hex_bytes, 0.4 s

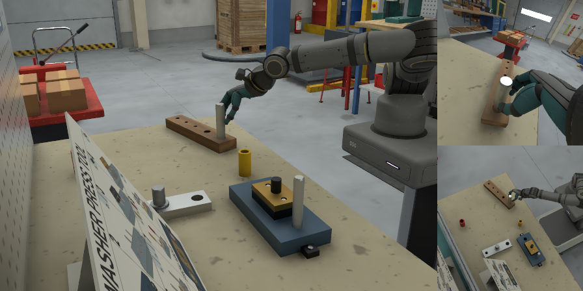R 4 359 1058, -45 87 -17, -36 0 93, 26, tips 13 21 104, 20 60 105, 5 60 105. Base. Camera 442, -1 38 92, 100 3 0

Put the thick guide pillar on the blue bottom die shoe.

8058008A1800800800996800800800800800800800800800800800800
